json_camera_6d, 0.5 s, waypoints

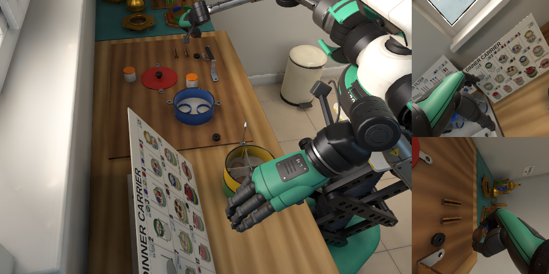R -48 -427 1359, 31 19 93, -83 -43 36, 18, tips 15 24 124, 15 69 125, 7 45 65, -10 42 58, -22 41 52. L 102 114 557, -2 67 74, 98 -12 14, 96, tips 15 12 123, 21 -106 124, 4 -106 125, -13 -107 122, -28 -104 102. Base. Camera 802, 2 -67 -74
{"right": {"position": [-0.048, -0.427, 1.359], "rotation": [-0.471, 0.882, -0.021, -0.825, -0.433, 0.363], "gripper": 0.018, "thumb": [0.015, 0.024, 0.124], "index": [0.015, 0.069, 0.125], "middle": [0.007, 0.045, 0.065], "ring": [-0.010, 0.042, 0.058], "little": [-0.022, 0.041, 0.052]}, "left": {"position": [0.102, 0.114, 0.557], "rotation": [-0.184, -0.731, 0.657, 0.983, -0.121, 0.140], "gripper": 0.096, "thumb": [0.015, 0.012, 0.123], "index": [0.021, -0.106, 0.124], "middle": [0.004, -0.106, 0.125], "ring": [-0.013, -0.107, 0.122], "little": [-0.028, -0.104, 0.102]}, "base": [0.000, 0.000, 0.000]}

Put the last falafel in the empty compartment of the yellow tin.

{"right": {"position": [0.016, -0.326, 1.194], "rotation": [-0.536, 0.801, -0.266, -0.826, -0.432, 0.363], "gripper": 0.002, "thumb": [0.015, 0.031, 0.123], "index": [0.016, 0.063, 0.125], "middle": [0.007, 0.045, 0.064], "ring": [-0.010, 0.042, 0.058], "little": [-0.021, 0.041, 0.052]}, "left": {"position": [0.101, 0.114, 0.557], "rotation": [-0.184, -0.731, 0.657, 0.983, -0.121, 0.141], "gripper": 0.096, "thumb": [0.015, 0.012, 0.123], "index": [0.021, -0.106, 0.124], "middle": [0.004, -0.106, 0.125], "ring": [-0.013, -0.107, 0.122], "little": [-0.028, -0.104, 0.102]}, "base": [0.000, 0.000, 0.000]}
